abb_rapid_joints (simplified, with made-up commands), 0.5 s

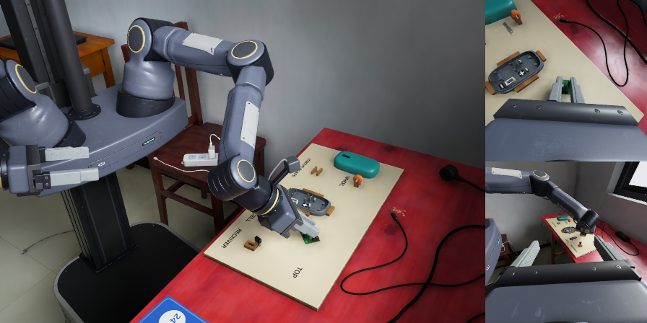R joints 28 21 -9 121 63 76 19, 396 -196 245, 35 91 -21, 93 -31 19, 110. L joints 3 88 49 59 61 -91 117, 662 115 38, 39 59 -71, 84 -55 0, 15. Torso joints 500. Camera 1050 -440 661, -60 57 -56, 71 70 -5
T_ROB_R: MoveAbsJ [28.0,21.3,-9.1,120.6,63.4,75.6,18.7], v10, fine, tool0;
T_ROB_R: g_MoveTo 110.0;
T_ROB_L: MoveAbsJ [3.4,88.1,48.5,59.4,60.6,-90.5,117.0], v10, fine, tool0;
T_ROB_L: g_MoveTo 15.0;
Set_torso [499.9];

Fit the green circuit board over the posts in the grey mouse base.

T_ROB_L: MoveAbsJ [4.7,83.7,49.5,64.5,61.5,-91.2,115.3], v80, fine, tool0;
T_ROB_L: g_MoveTo 9.3;
